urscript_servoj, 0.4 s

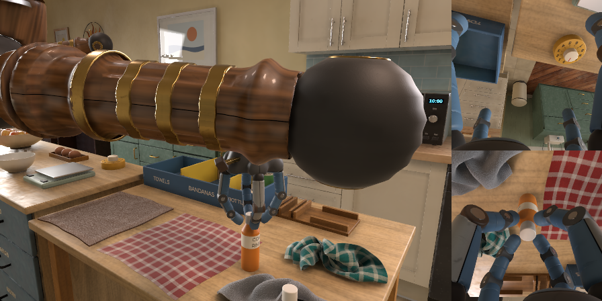R joints 80 86 -90 130 87 -92 4, 501 -385 130, 0 -1 -100, 70 71 0, 36, tips 0 -28 179, 27 0 179, 0 28 179, -28 0 179. L joints 63 95 -78 113 85 -92 20, 680 349 269, 25 7 -97, -84 50 -18, 195, tips 0 110 179, 110 0 179, 0 -110 179, -110 0 179. Torso joints 312. Base. Camera -69 -758 437, 77 60 -23, 62 -79 0
servoj([1.3920, 1.5062, -1.5758, 2.2645, 1.5132, -1.6112, 0.0766]) # right
rq_move(208) # right
set_thumb([0.000, -0.028, 0.179]) # right
set_index([0.027, 0.000, 0.179]) # right
set_middle([0.000, 0.028, 0.179]) # right
set_ring([-0.028, 0.000, 0.179]) # right
servoj([1.1051, 1.6522, -1.3672, 1.9745, 1.4858, -1.6131, 0.3454]) # left
rq_move(0) # left
set_thumb([0.000, 0.110, 0.179]) # left
set_index([0.110, 0.000, 0.179]) # left
set_middle([0.000, -0.110, 0.179]) # left
set_ring([-0.110, 0.000, 0.179]) # left
set_torso([0.312])
set_base([0.000, 0.000, 0.0000])

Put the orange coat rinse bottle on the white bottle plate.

servoj([1.3912, 1.5056, -1.5762, 2.2644, 1.5120, -1.6108, 0.0772]) # right
rq_move(219) # right
set_thumb([0.000, -0.023, 0.179]) # right
set_index([0.022, 0.000, 0.179]) # right
set_middle([0.000, 0.023, 0.179]) # right
set_ring([-0.023, 0.000, 0.179]) # right
set_base([0.000, 0.000, 0.0002])
